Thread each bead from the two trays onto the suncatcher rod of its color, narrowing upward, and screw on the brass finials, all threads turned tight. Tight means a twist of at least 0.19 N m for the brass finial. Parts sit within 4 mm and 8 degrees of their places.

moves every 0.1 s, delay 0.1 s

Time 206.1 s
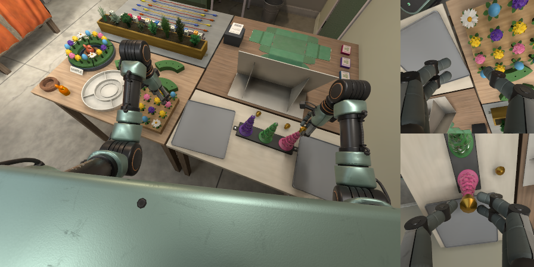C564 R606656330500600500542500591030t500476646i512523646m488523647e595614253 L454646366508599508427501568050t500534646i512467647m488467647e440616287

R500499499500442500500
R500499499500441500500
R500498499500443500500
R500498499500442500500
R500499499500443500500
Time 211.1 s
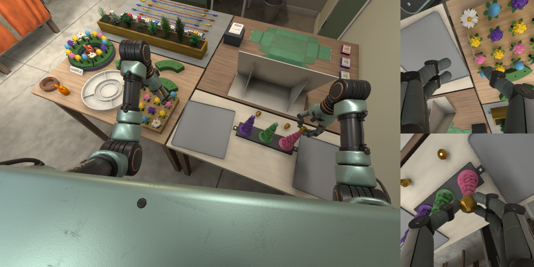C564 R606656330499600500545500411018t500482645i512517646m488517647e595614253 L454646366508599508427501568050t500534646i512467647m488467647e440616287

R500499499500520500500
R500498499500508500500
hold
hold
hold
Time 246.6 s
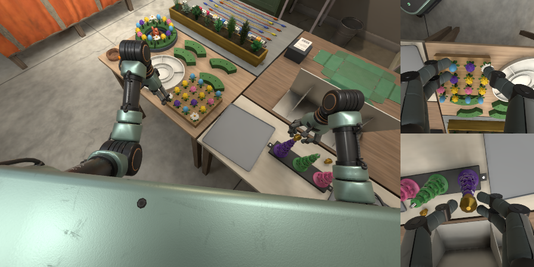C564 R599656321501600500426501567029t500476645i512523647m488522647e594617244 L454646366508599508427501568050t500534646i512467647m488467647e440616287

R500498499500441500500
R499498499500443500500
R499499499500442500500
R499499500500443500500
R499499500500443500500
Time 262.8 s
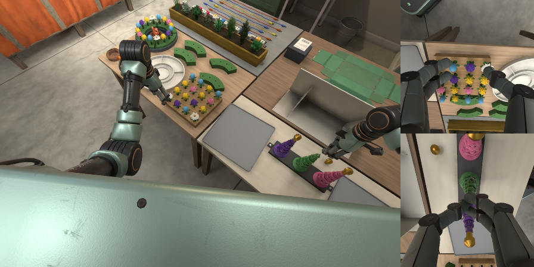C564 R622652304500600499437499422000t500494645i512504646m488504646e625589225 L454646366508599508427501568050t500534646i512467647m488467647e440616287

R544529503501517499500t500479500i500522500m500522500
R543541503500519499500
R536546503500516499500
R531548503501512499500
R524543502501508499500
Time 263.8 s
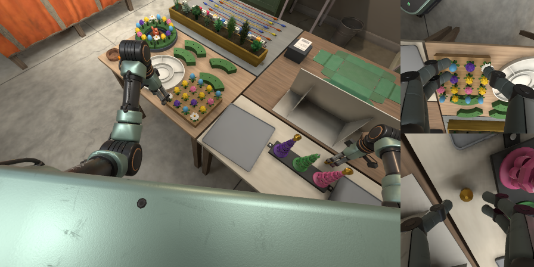C564 R653687306499600500413499450046t500468646i512531647m488531647e612604242 L454646366508599508427501568050t500534646i512467647m488467647e440616287

hold
hold
R499507500501495500500t500506500i500494500m500495500
R500516500501490500500
R500517500500491499500t500506500i500494500m500495500
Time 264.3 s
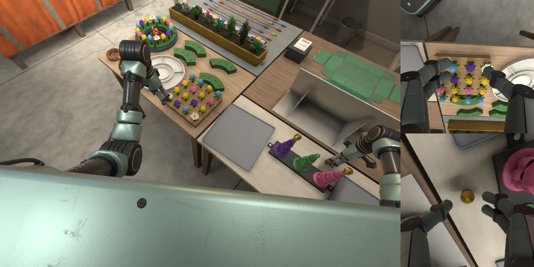C564 R653689307500600500415500447044t500469646i512530647m488530647e611604244 L454646366508599508427501568050t500534646i512467647m488467647e440616287

R499514500500495499500t500506500i500494500m500495500
R499509499t500506500i500494500m500495500
R499504499t500506500i500494500m500495500
Rt500506500i500494500m500495500
Rt500506500i500494500m500495500
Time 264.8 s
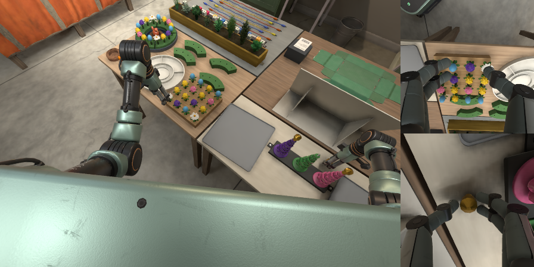C564 R653696307500600500420500440025t500479646i512520647m488522647e609606248 L454646366508599508427501568050t500534646i512467647m488467647e440616287

Rt500501500i500499500m500495500
Rt500502499i500498499m500499500
Rt500507497i500494498m500496498
Rt500513495i500491497m500493497
R499498499t500511496
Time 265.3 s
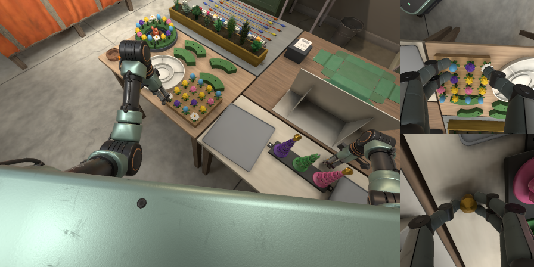C564 R653696307500600500420500440021t500481646i512518647m488519647e609606248 L454646366508599508427501568050t500534646i512467647m488467647e440616287

R499496499
R499492499i500491497
R498486499500499500500
R495476499500495500500
R491466498500490500500t500510496
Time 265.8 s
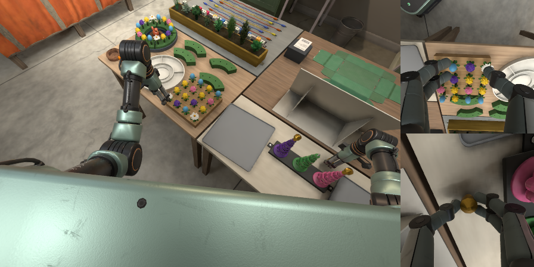C564 R653693307500600500420500440019t500482645i512518647m488518646e609605246 L454646366508599508427501568050t500534646i512467647m488467647e440616287

R485453497500484500500t500512496i500490497m500492498
R478444497500481500500t500513495i500489496m500491497
R471440497500478500500i500488496
R465441496500477501500t500513495m500490497
R459449495500476501500
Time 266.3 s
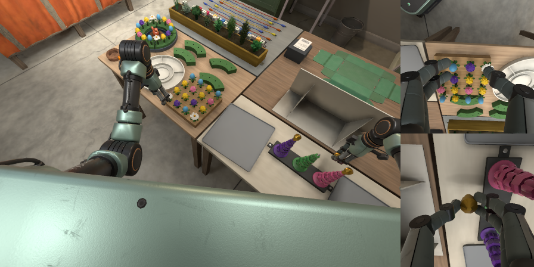C564 R644669306501600500441501419018t500483645i512518647m488518646e619597231 L454646366508599508427501568050t500534646i512467647m488467647e440616287

R454456495500474501500
R455471494500477501500
R460485494500481501500
R470496496500487501500
R482501498500493501500
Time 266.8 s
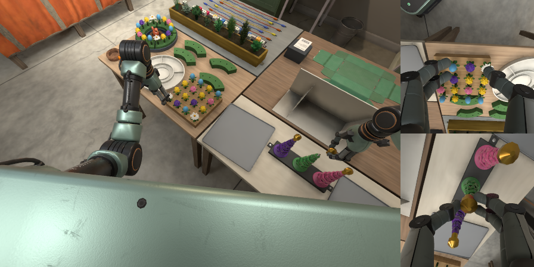C564 R622651304500600501479501402018t500483645i512518647m488518647e626586224 L454646366508599508427501568050t500534646i512467647m488467647e440616287

R491501499500497501500
hold
hold
R499499498500500500500
hold
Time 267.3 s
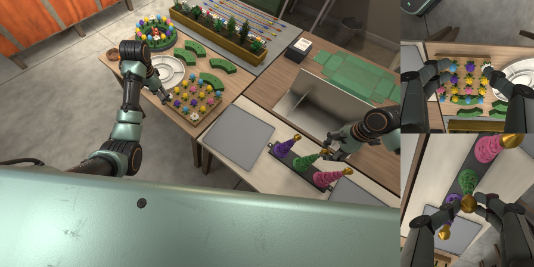C564 R618652304499600500486500401018t500483645i512518647m488518647e624589224 L454646366508599508427501568050t500534646i512467647m488467647e440616287

R498500499
R498501499
R499503499
R499505498
R499506498
R499505499
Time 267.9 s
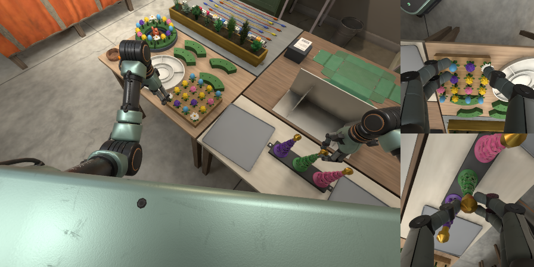C564 R617654304499600500486500401018t500483645i512518647m488518647e623591224 L454646366508599508427501568050t500534646i512467647m488467647e440616287

R499503499
hold
hold
hold
R499498498500507499500t500516494i500486495m500488496
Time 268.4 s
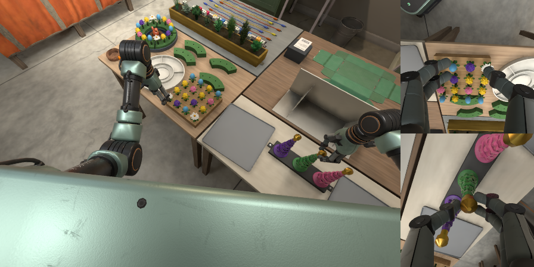C564 R617656304499600500486500401018t500483645i512518647m488518647e622593224 L454646366508599508427501568050t500534646i512467647m488467647e440616287

R499498498500517499500t500517493i500485494m500487495
R500498498499533499500
R500498497499548500500
R500498497500555500500
R500499497500556500500
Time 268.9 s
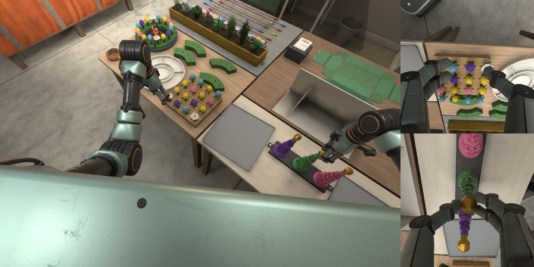C564 R618655303500600500435500424018t500483645i512517647m488517646e621593224 L454646366508599508427501568050t500534646i512467647m488467647e440616287

R499499497500557500500
R499499498500557500500
R499498498500557500500
R499498498500558500500
R499498498500557500500
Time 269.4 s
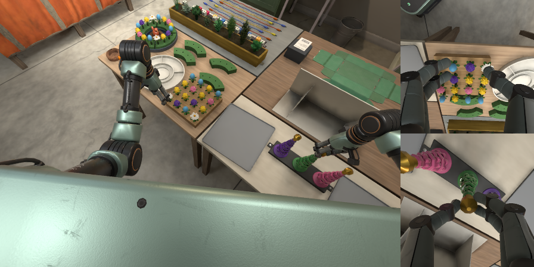C564 R618656303500600499402500518018t500483645i512517647m488517646e622593224 L454646366508599508427501568050t500534646i512467647m488467647e440616287

R499498498500558500500
R499498498500556500500
R498499498500556500500
R498499498500557500500
R498498498500557500500
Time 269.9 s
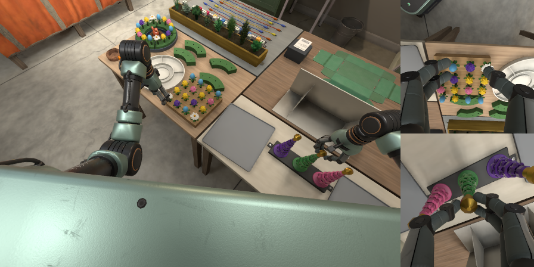C564 R618656303499600500466500594018t500483645i512517647m488517646e622592223 L454646366508599508427501568050t500534646i512467647m488467647e440616287

R498498498500558500500
R499498499500557500500
R499497499500556500500
R499498499500557500500
R499498499500558500500
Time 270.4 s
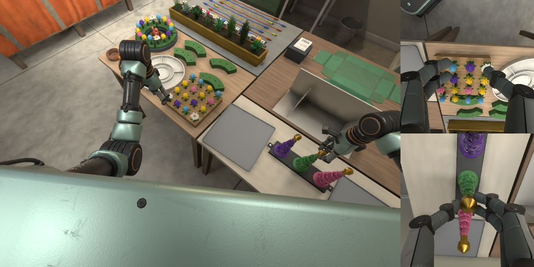C564 R617656303499600501565500576018t500483645i512517647m488517646e622592223 L454646366508599508427501568050t500534646i512467647m488467647e440616287

R499498499499556500500
R500498499499558500500
R500498499500557500500
R500498499500557499500
R500498498500557499500
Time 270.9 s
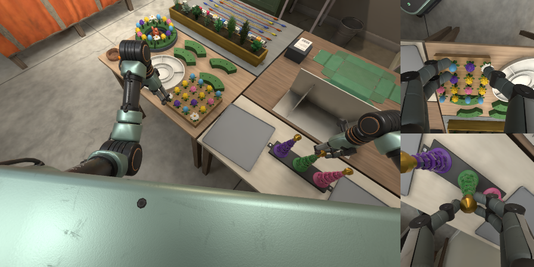C564 R617656303499600500598501481018t500482646i512517646m488517646e622593223 L454646366508599508427501568050t500534646i512467647m488467647e440616287

R500498498500557500500
R500498498500554500500
R500498498500545500500
R500498498500532500500
R500498498500517500500
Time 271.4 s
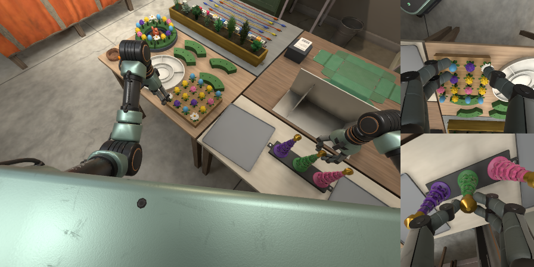C564 R617656303500600500544500410018t500482646i512517646m488517646e621593223 L454646366508599508427501568050t500534646i512467647m488467647e440616287

hold
hold
R499498498
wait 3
R499498498500498500500t500515494i500488496m500490496
R499498498500496500500t500506498i500495499m500496499
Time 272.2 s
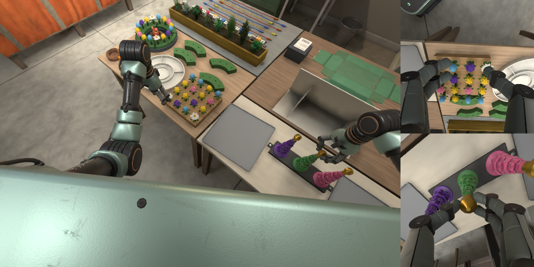C564 R617656304500600500535500406018t500482646i512517646m488517646e621593223 L454646366508599508427501568050t500534646i512467647m488467647e440616287

R499498498500492500500t500499500i500501500m500501500
R499498498500485500500t500498500i500502500m500502500
R499498498500469500500t500498500i500503500m500503500
R499498498500452500500t500498500i500503500m500504500
R499499498500444500500m500502500
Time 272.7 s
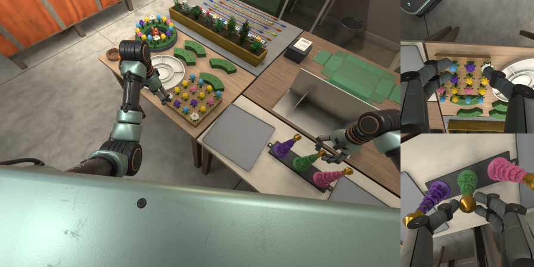C564 R617656304500600500558500419023t500479646i512519647m488519646e621593224 L454646366508599508427501568050t500534646i512467647m488467647e440616287

R499499498501443500500t500499499
R499499498501442500500
R499499498500443500500
R499499498500443500500
R499498499500442500500m500501500
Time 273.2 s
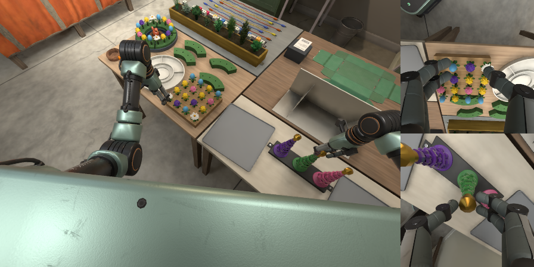C564 R617656303499600500600501510027t500477645i512521647m488521646e622592223 L454646366508599508427501568050t500534646i512467647m488467647e440616287

R499498498500442500500
R500499498500441500500
R500499498500443500500
R500499499500442500500
R500498499501442500500
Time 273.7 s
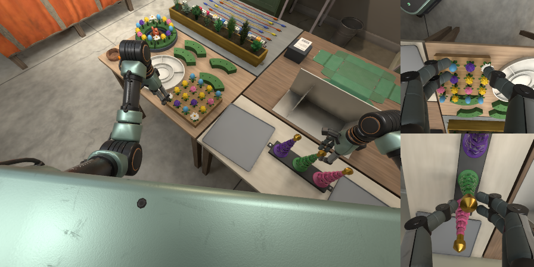C564 R617656303499600500540501592027t500477645i512521647m488522646e622592223 L454646366508599508427501568050t500534646i512467647m488467647e440616287

R500498499501441500500
R500499499500442500500
R499499499500443500500
R499499500500443500500
R499498500500442500500
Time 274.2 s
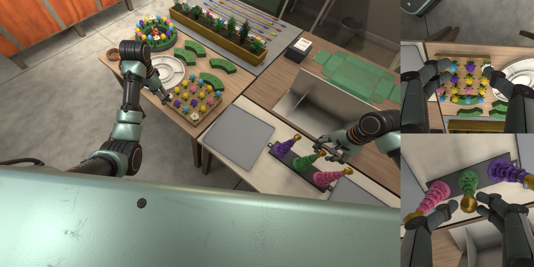C564 R618656303499600500439500579028t500477645i512521647m488522646e622592224 L454646366508599508427501568050t500534646i512467647m488467647e440616287

R499498500500443500500
R499499499500443499500
R499499499501442500500
R499499499500442500500
R499498499500441500500
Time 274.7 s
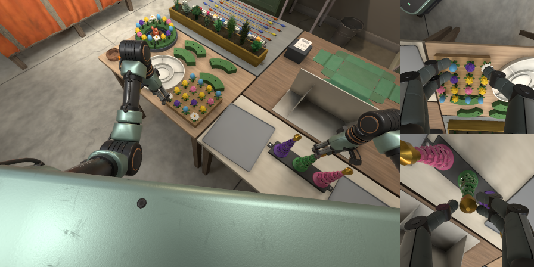C564 R618656303500600500401500486028t500477645i512521647m488522646e621593224 L454646366508599508427501568050t500534646i512467647m488467647e440616287

R499499500500442500500
R499499499500444500500
R498499499500452500500
R498498499500465500500
R499498499501481500500
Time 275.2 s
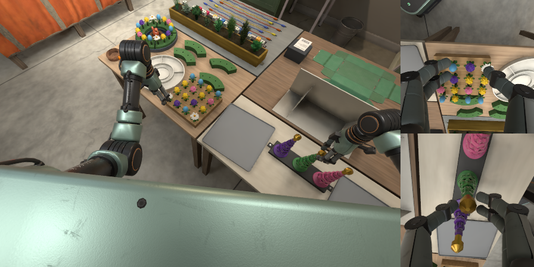C564 R618656303500600500460500408028t500477645i512521647m488522646e621594224 L454646366508599508427501568050t500534646i512467647m488467647e440616287

hold
R499499499500498500500
R499499499
hold
hold
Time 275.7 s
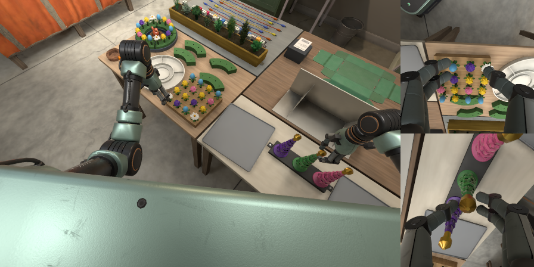C564 R617656304500600500477500403028t500477645i512521647m488522646e621594224 L454646366508599508427501568050t500534646i512467647m488467647e440616287

hold
R499499499500502500500t500504500i500494499m500496500
R499499499500504500500
R499498499500505499500t500504500i500495500m500496500
R499498499500506499500t500499500i500501500m500495500
R499499499500511500500i500501500
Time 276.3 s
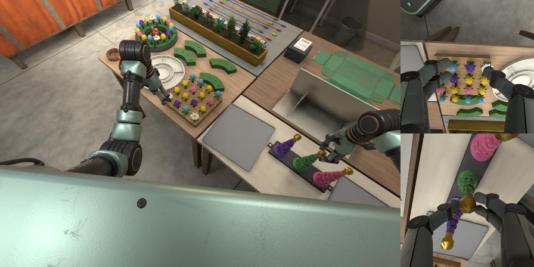C564 R618656304500600500473500404022t500480646i512518647m488519646e621594224 L454646366508599508427501568050t500534646i512467647m488467647e440616287

R500499498500520500500t500504499i500497499m500498499
R500499499500535500500t500511497i500491498m500494498
R500499499500548500500
R499499498500555500500i500493498m500492497
R499499498500557500500t500510496i500491497m500490497
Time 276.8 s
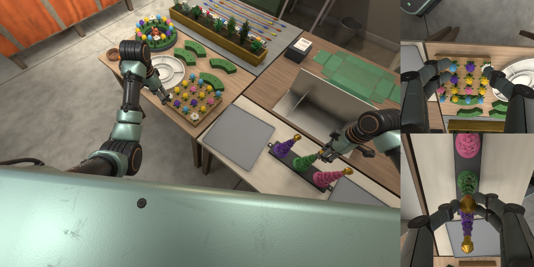C564 R618656304500600499429500429019t500481645i512517647m488518647e621594224 L454646366508599508427501568050t500534646i512467647m488467647e440616287

R499499498500556500500t500511496
R499499498500556499500t500512495i500490496m500490496
R499499498500557499500t500511496i500491497m500491497
R499499498500557500500
R499498498500556500500t500512496i500491497m500491497
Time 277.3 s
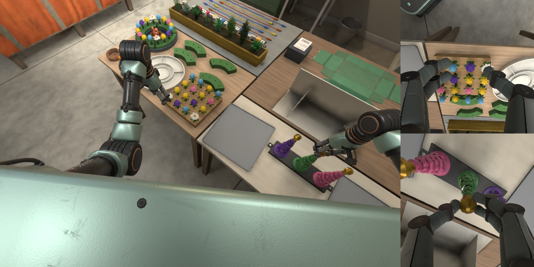C564 R618656303500600499403500526018t500481645i512516646m488517646e621594224 L454646366508599508427501568050t500534646i512467647m488467647e440616287

R499499498500556500500
R499499498500556500500t500511496
R499498498500558499500
R499499498500557499500t500513495i500489496m500489496
R499499498500557500500t500515494i500487495m500488495
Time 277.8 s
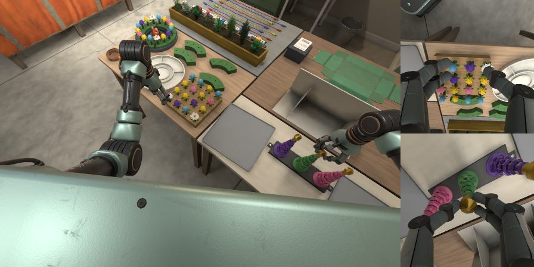C564 R617656303499600499474501596018t500482645i512516646m488518646e622593224 L454646366508599508427501568050t500534646i512467647m488467647e440616287

R499499498500558500500t500516493m500487495
R499499498500558500500
R499498499500558500500
R499499499500557500500
R499499498500556499500
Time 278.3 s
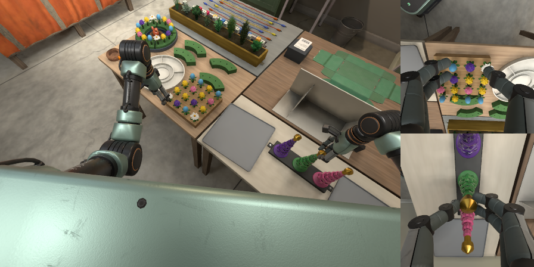C564 R617656303499600500571501570018t500482645i512516646m488517646e622593223 L454646366508599508427501568050t500534646i512467647m488467647e440616287

R499498498500557499500
R499499498500557500500
R500499498500556500500
R500498498500557500500
R499499498500558500500
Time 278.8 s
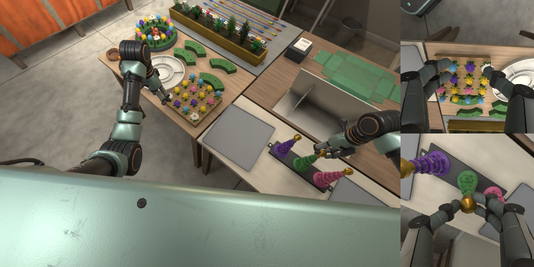C564 R617656303500600501597500474018t500482645i512516646m488517646e622593223 L454646366508599508427501568050t500534646i512467647m488467647e440616287

R499499499500558500500
R499498498500548500500
R499498498500534500500
R499499498500519500500
hold
